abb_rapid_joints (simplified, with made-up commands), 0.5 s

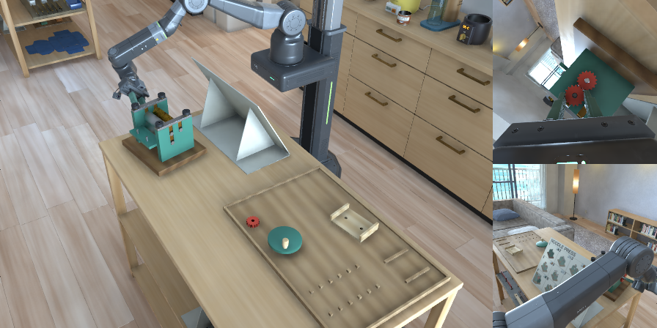R joints 9 77 36 74 85 20, 776 85 127, 13 95 -29, -69 -13 -71, 35. Torso joints 491. Base. Camera 1234 1564 1073, -41 -66 -63, -85 52 0
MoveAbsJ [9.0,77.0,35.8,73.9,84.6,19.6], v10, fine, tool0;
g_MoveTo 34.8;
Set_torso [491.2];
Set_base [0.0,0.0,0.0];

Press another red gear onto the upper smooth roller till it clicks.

MoveAbsJ [7.9,76.2,37.4,74.4,83.5,18.9], v20, fine, tool0;
g_MoveTo 21.6;
Set_base [0.1,-0.1,-0.1];
